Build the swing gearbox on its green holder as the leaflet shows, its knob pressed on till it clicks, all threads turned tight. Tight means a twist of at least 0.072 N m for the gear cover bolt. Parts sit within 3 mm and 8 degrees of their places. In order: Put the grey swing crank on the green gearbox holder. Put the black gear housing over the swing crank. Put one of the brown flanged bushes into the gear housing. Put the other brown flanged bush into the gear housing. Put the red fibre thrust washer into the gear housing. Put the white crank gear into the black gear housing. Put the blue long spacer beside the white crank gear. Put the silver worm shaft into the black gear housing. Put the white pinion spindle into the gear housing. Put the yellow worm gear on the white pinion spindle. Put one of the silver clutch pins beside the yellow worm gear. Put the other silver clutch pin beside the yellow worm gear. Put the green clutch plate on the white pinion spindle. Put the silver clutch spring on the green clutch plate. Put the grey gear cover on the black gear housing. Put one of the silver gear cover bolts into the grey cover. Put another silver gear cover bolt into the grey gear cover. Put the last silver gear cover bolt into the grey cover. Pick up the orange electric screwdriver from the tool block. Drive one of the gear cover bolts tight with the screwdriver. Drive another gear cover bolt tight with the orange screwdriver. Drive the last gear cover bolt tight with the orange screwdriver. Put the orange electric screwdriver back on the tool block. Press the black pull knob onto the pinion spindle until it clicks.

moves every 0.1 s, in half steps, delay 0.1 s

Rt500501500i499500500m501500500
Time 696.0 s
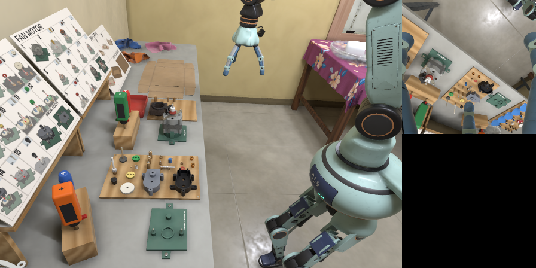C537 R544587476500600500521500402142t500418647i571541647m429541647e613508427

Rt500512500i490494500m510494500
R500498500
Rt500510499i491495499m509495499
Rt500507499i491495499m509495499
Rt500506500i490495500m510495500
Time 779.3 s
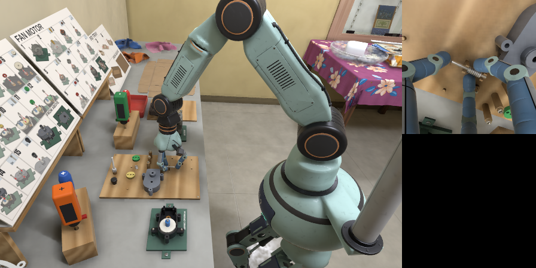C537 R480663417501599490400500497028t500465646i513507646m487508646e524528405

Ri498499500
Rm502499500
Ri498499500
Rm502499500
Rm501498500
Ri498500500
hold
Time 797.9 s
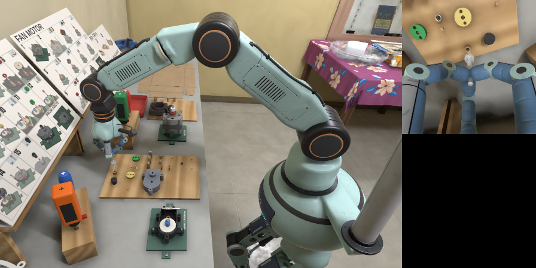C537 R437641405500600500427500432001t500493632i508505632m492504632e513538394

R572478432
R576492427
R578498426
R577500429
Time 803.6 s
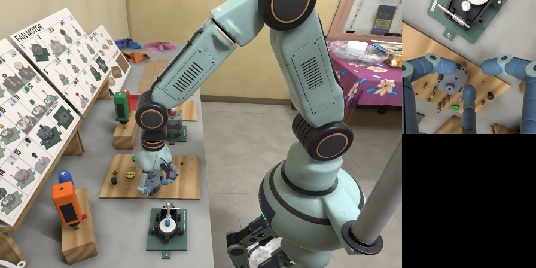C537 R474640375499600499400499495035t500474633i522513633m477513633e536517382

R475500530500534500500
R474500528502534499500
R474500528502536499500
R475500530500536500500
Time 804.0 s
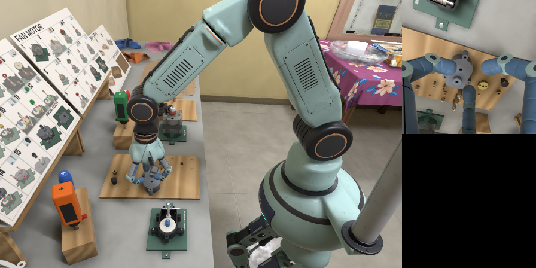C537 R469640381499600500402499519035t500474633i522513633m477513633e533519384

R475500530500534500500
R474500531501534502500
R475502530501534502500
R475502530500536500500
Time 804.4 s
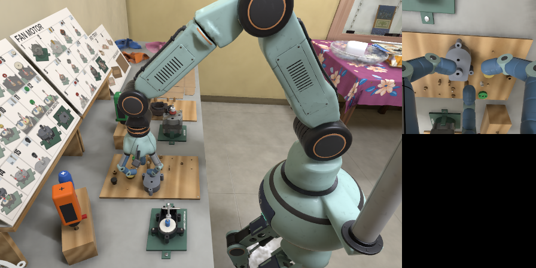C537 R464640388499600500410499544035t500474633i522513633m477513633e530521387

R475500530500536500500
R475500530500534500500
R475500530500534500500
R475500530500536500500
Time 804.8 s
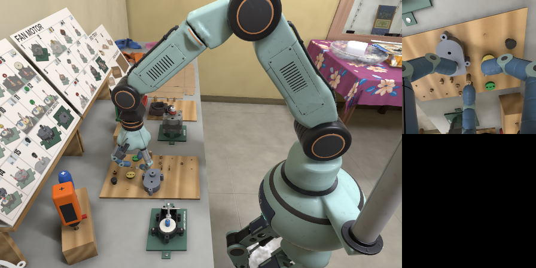C537 R458640394500600500426500567035t500474633i522513633m477513633e526524389

R475502530500536500500
R474502528500534500500
R476508527500534500500
R478516526501536502500
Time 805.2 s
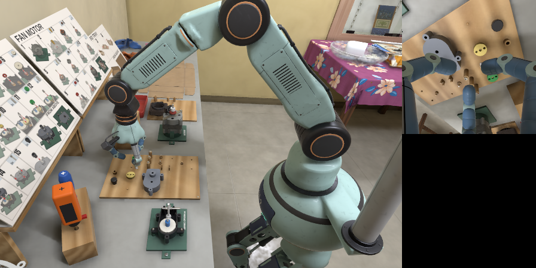C537 R452640402500600500449500586035t500474633i522513633m477513633e522529393

R482526521501536502500
R488530516500534500500
R493536508500534500500
R497538502500534500500
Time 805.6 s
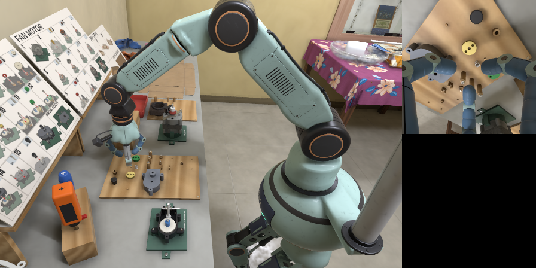C537 R448646406500600500475500597035t500474633i522513633m477513633e517534395

R500540500500536500500
R500538500500536500500
R500538500501534502500
R500538500501532502500
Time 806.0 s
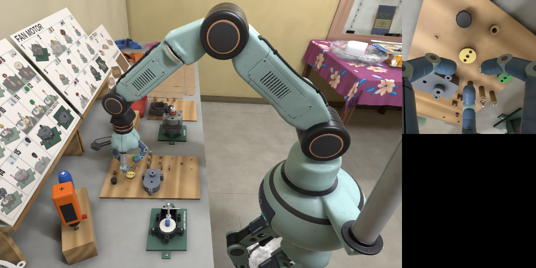C537 R448654406500600500499500600035t500474633i522513633m477513633e515537395

R500538500500520500500
R500534500
R500522500
hold
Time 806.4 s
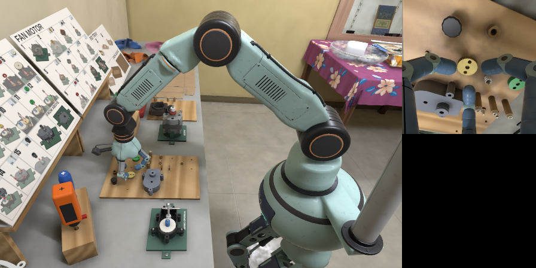C537 R448662406500600500514500599035t500474633i522513633m477513633e511542396

hold
hold
hold
R503512501
R503524501
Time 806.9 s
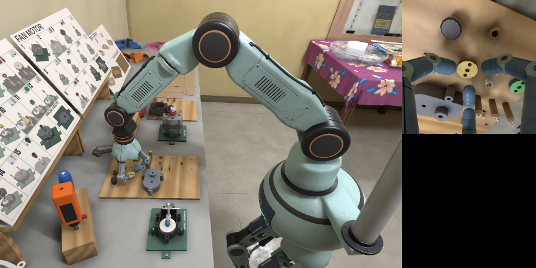C537 R448663406500600500514500599035t500474633i522513633m477513633e511542396

R501524502
R500516500
R500508500
hold
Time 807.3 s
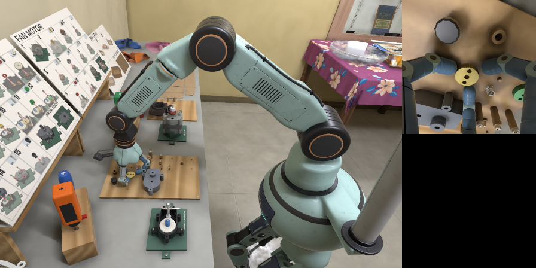C537 R448667406500600500514500599035t500474633i522513633m477513633e509544396

Ri501500500
hold
Rt500506500i496498500m504497500
Rt500505500
Rt500504500i496498500m504497500
Rt500498500i496497500m501500500
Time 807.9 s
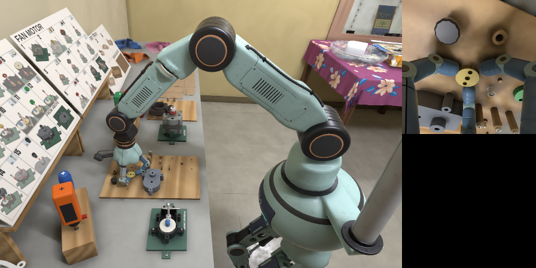C537 R448667406500600500514500599029t500478633i520511633m480512633e509544396

Ri496497500
R500502500i496497500m499500500
Rt500501500i499500500m501499500
Rt500504498i498499498m504498498
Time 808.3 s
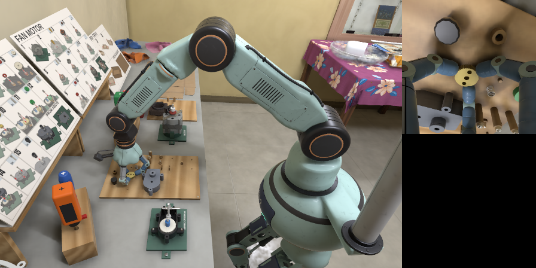C537 R448667406500600500514500599027t500476633i516509633m480511633e509544396

R500500500t500505498i497498497m506497497
R500492500
R500482500i496498498m505496498
R500470500500492500500
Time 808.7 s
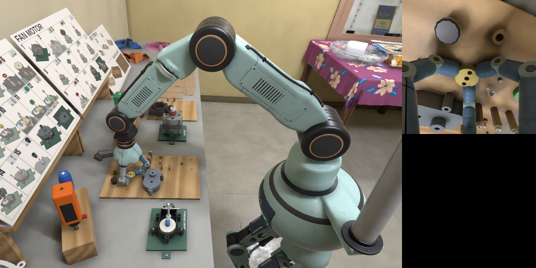C537 R448666406500600500514500599025t500478632i515509632m482511632e510543396

R500464500500484500500
R500464500500474500500
R500466500500468500500
R500468500500464500500
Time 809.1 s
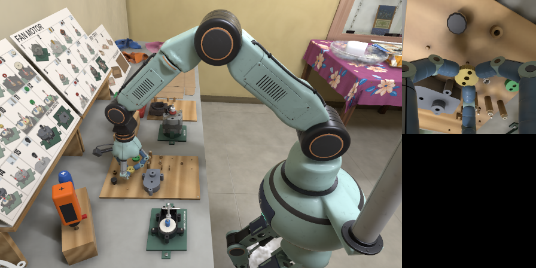C537 R448659406500600500499500600024t500478632i515509632m482511633e513539396

R500468500500464500500
R500468500499464498500
R500468500499464498500
R498466501500464500500
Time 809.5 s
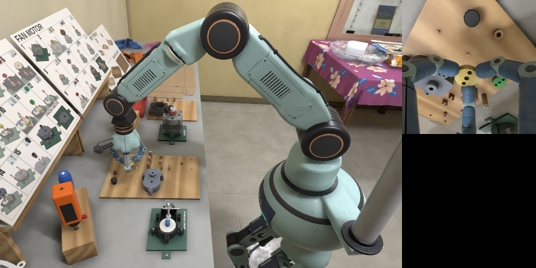C537 R449652406500600500475500597024t500478632i515509632m482511633e515536395

R498468501500464500500
R499468498500464500500
R499468498500464500500
R503468496500464500500
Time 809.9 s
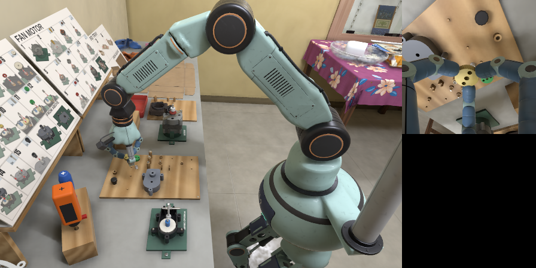C537 R448645406500600500449500586024t500478632i515509632m482511633e518533395

R506470494500466500500
R509472488500464500500
R512476484500464500500
R517482481499464498500
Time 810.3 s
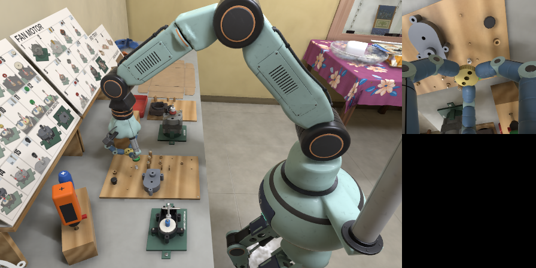C537 R450638404499600500425500566024t500478632i515509632m482511633e523528393

R518488479499464498500
R519494476500464500500
R520498475500464500500
R520498475500466500500i497498499m505496497
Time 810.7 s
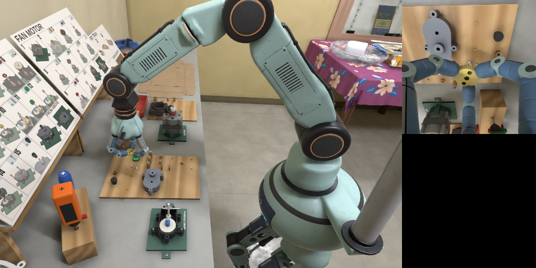C537 R454636400500600500411500545024t500478632i515509632m482511633e525525392

R520500475500466500500
R520500475500464500500
R520500475499464498500
R520500475499464498500
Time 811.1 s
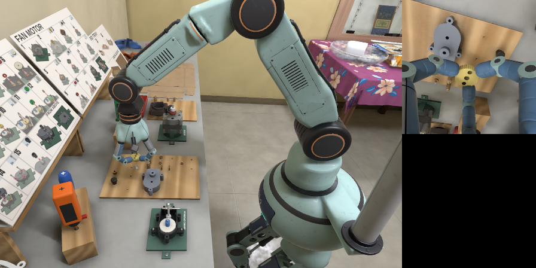C537 R459635394500600500401500516024t500478632i515509632m482510632e529522389

R520500475500464500500
R520500475500464500500
R521500477500464500500
R520500475500464500500
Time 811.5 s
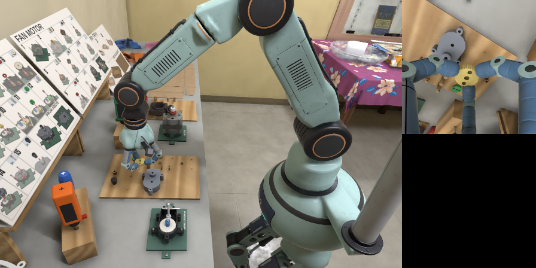C537 R463636388500600500401500488024t500478632i515509632m482510632e532520387

R520498475500464500500
R522500474499464498500
R520500475499464498500
R520500475500464500500
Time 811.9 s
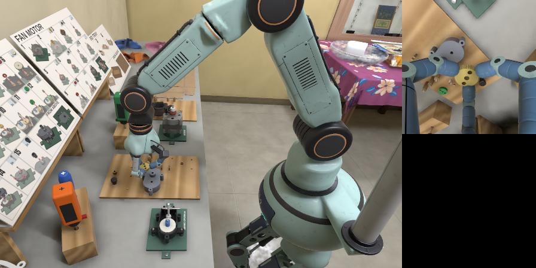C537 R467635383500600500406500465024t500478632i515509632m482510632e534518385

R520500475500464500500
R520500475500464500500
R519500476500464500500
R520500475499466498500
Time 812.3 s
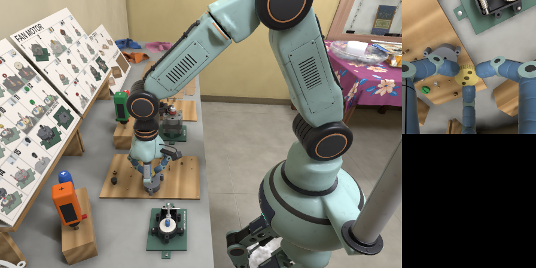C537 R473635377500600500422500437024t500478632i515509632m482510632e538516382

R520500475499466498500
R520500475500464500500
R520500475500464500500
R521498477500464500500
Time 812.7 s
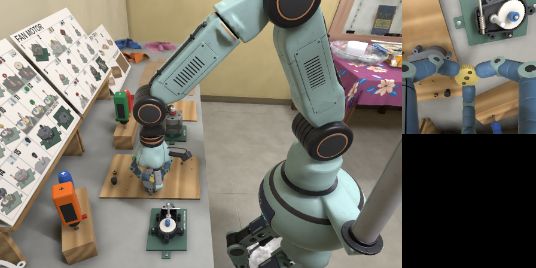C537 R476636372500600500439500420024t500478632i515509632m482510632e540515381

R521500477500464500500
R520500475498464501500
R520500475497464499500
R520500475499464498500
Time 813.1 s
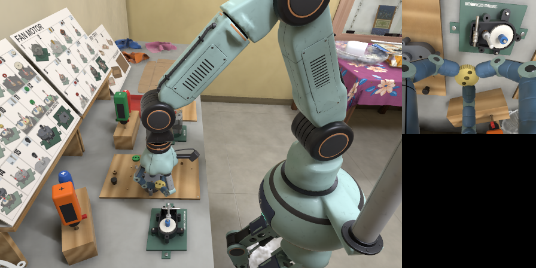C537 R481636367500600500464500407024t500478632i515509632m482510632e543513380

R522500474500468500500
R522504474500482500500
R520506475
R511504487
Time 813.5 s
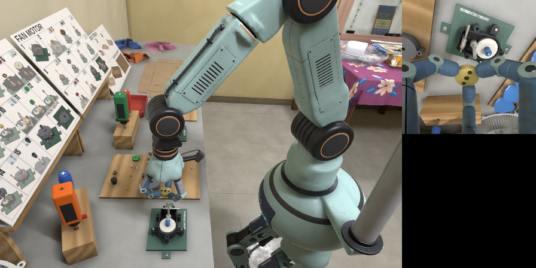C537 R487636360500600500485500401024t500478632i515509632m482510632e545512377

R503502496
R500500500500500500500t500504498i498497498m505495496
hold
R500502500500498500500
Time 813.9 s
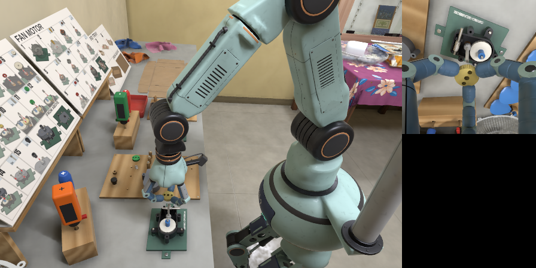C537 R488636359500600500485500401024t500478632i516508632m482510632e545512377

R500514500500492500500
R501528502500488500500
R501536502500492500500
R500538500
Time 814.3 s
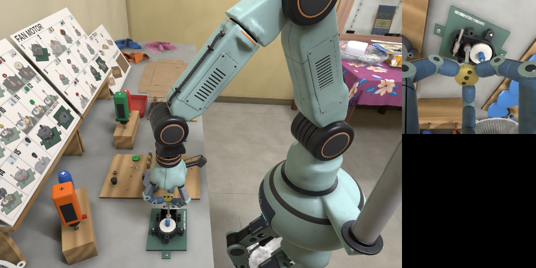C537 R488640359500600500491500400024t500478632i516508632m482510632e543513377

R500538500
R500536500
R501536502
R500536500
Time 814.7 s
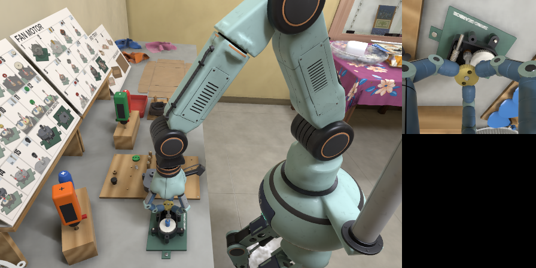C537 R488648359500600500492500400024t500478632i516508632m482510632e538517375

R500530500
R500520500
R500510500
hold
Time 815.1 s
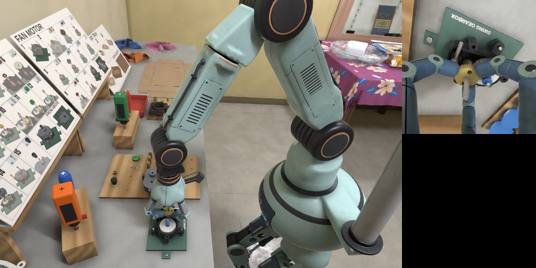C537 R487655359500600500492500400024t500478632i516508632m482510632e533520374

hold
Rt500503499i498499499m503497498
Rt500501500i499500500m501499500
Rt500499500i501500500m499500500
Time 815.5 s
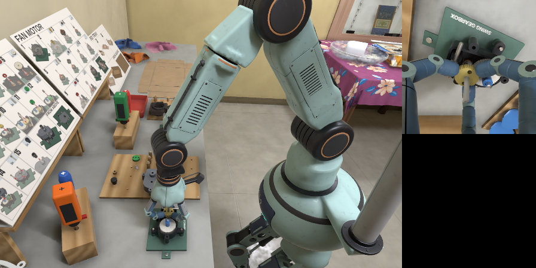C537 R487655359500600500492500400025t500478633i516508632m482510632e533520374

Rt500497500i503501500m497501500
Rt500497499m497502499
Ri502501500
Ri504503500m499501500
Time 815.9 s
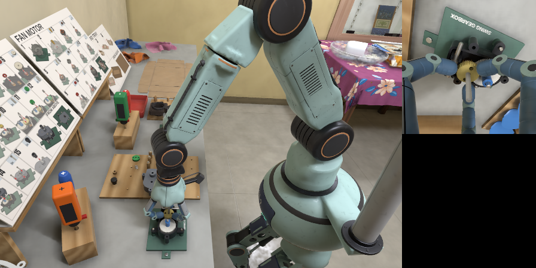C537 R487655359500600500492500400030t500475632i518509632m479512632e533520374

Rt500501500i503503500
Rm500500501
hold
R500496500
R500480500
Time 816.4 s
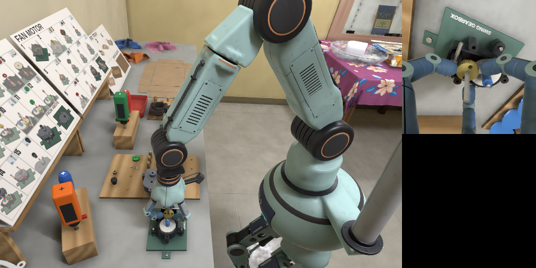C537 R487655359500600500492500400033t500475632i521512632m478512632e533520374

R500462500
R500446500
R500438500
R500448500
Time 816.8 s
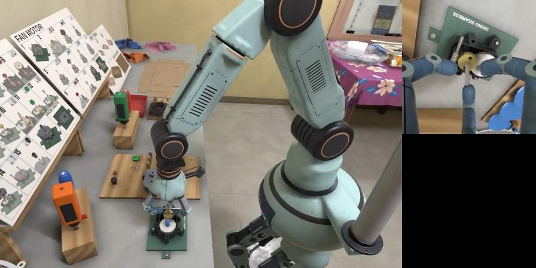C537 R487645359500600500492500400033t500475632i522512632m478512633e541515376

R500464500
R500482500
hold
hold
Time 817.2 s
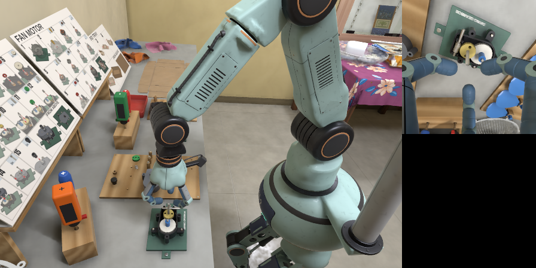C537 R488638359500600500492500400033t500475632i522512632m478512633e544513377

hold
Rt500507504i494497502m505497502
hold
Rt500509503m505497502
Rt500511500i494497502m506497502
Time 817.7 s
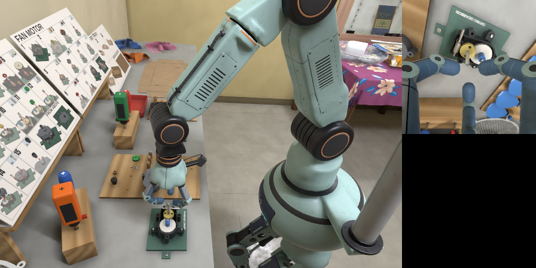C537 R488639359500600500492500400023t500481636i517510634m482510634e544513377

Rt500512499i494497502m506497502
Rt500508499i494497501m506497501
Rt500503501i494497501m506497501
Rt500500502i494497501m506497501
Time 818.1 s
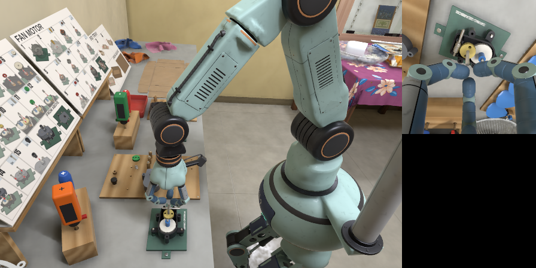C537 R488639359500600500492500400007t500493635i512507636m488507637e544513377

Ri495497501m506497501
Rt500499502i498498502m505497501
Ri500500503m502498502
Rt500500501i501501503m501499502
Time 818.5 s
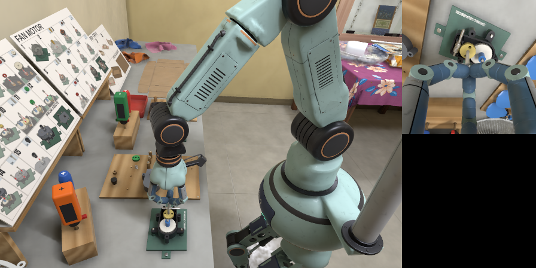C537 R488639359500600500492500400001t500492638i508504639m493504639e544513377

R499498503i502501503m499501503
R496490518500510500500t500500501i502501503m499501503
R493484536500520500500t500499502i503501503m498501503
R488488557500528500500t500498503i503502503m497501503
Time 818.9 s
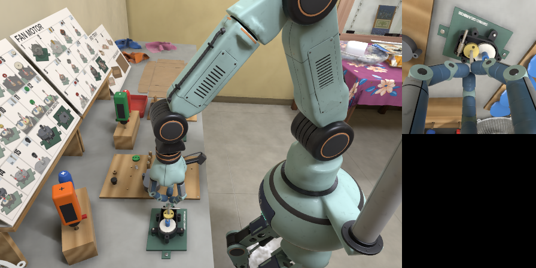C537 R487637363500600500484500401004t500492640i511506644m491505644e545512379

R483494576500534500500t500497504i503502503m497502503
R481500581500536500500t500496504
R482500583502536499500t500495504
R484500582503536501500
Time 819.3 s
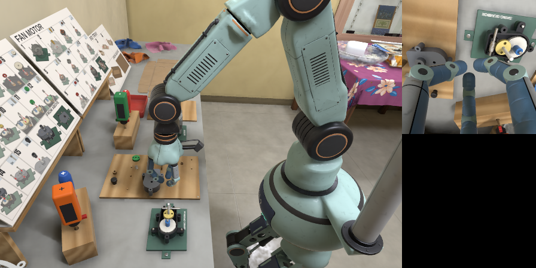C537 R483636381500600499459500409012t500487645i514508647m489507646e544512384

R482500583501538502500
R484500582500536500500
R482500583502536499500
R482500583502536499500
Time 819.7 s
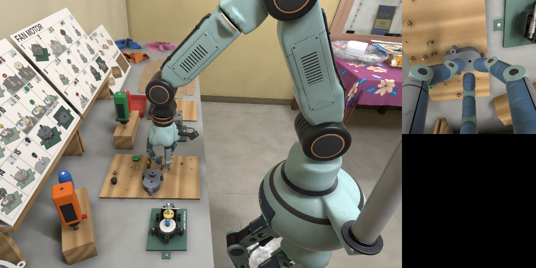C537 R479636399500600499435500424013t500485647i514508647m488507646e541514391

R482500583503536501500
R482502583503536501500
R483502580500536500500
R484504582500536500500
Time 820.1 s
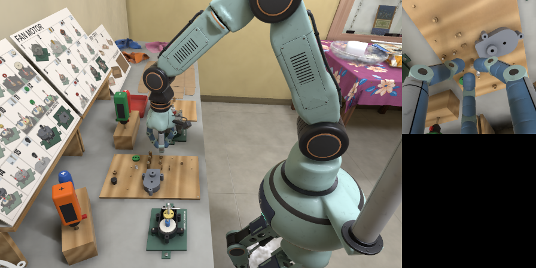C537 R476636415500600500418500442013t500485647i514508647m488507646e538516396

R485510580503536501500
R487534562503536501500
R489558543502536499500
R496574521500536500500
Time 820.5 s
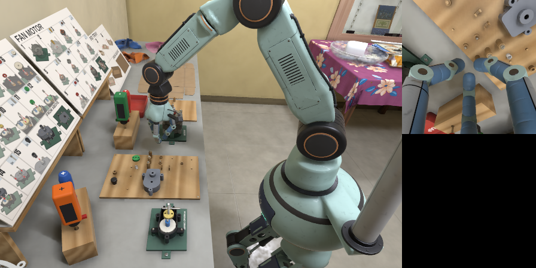C537 R472641431500600500406500467013t500485647i514508647m488507646e533521403

R499578507501534502500
R500564500501520502500
R502546499
R502524499
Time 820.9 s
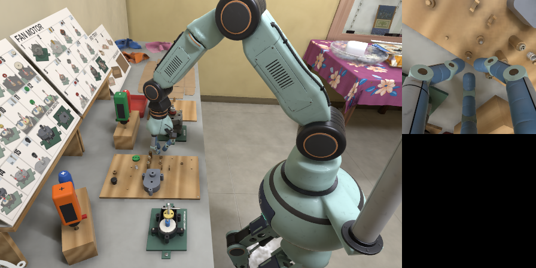C537 R472657432500600500401500486013t500485647i514508647m488507646e524530408

hold
hold
hold
R498510501
R499522503
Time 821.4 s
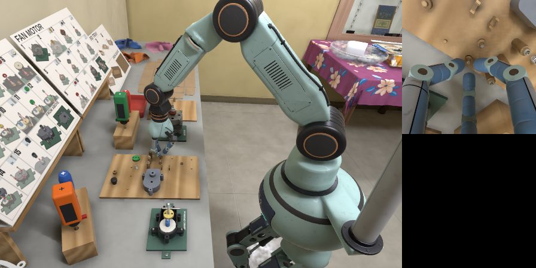C537 R472658432500600500401500486013t500485647i514508647m488507646e523530408

R501522502
R500514500
R500508500
hold
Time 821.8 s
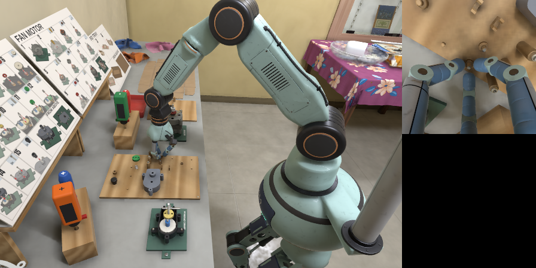C537 R472663433500600500401500486013t500485647i514508647m488507646e521533409

R500500500
hold
Rt500505500i495497500m506496499
hold
hold
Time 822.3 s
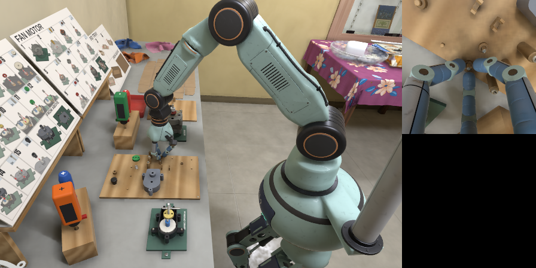C537 R472663433500600500401500486006t500488647i511506647m492504646e521533409

hold
Rt500501500
Rt500502500i498499499m502499499
Ri497498499m503499499
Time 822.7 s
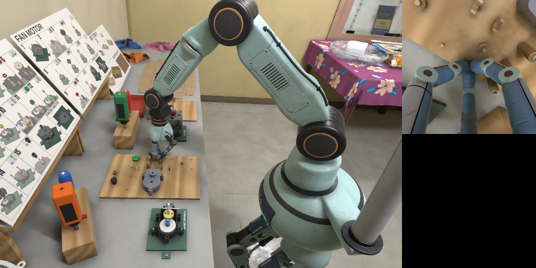C537 R472663433500600500401500486003t500489647i510505647m494503646e521533409

Rt500503499i496498498m504498498
Rm505498498
Rt500503498i496497498
hold
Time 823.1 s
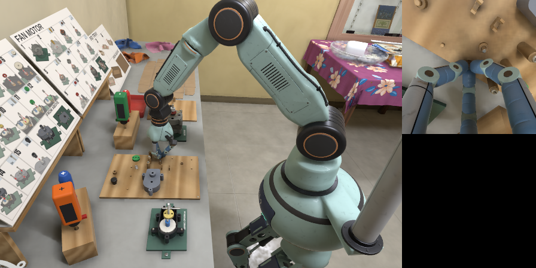C537 R472663433500600500401500486001t500490647i509505647m495503646e521533409

Rt500502498i495497498
Rt500502498i495497497m504498497
R500496500
R500480500500506500500
